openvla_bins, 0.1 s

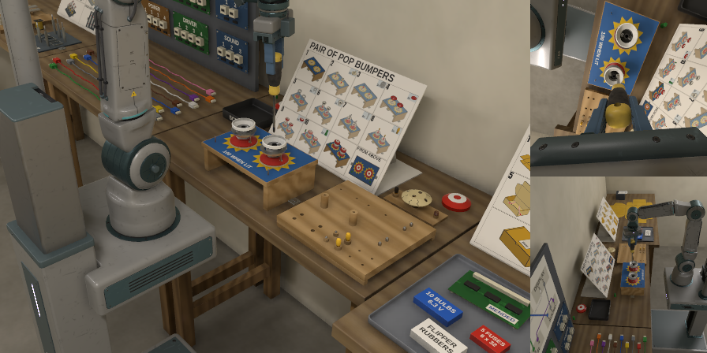R 22 -255 1401, 3 86 51, 45 -47 76, 31. Base. Camera 821, 1 -85 -53

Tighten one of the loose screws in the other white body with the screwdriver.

130 132 129 128 114 119 50 128 128 128
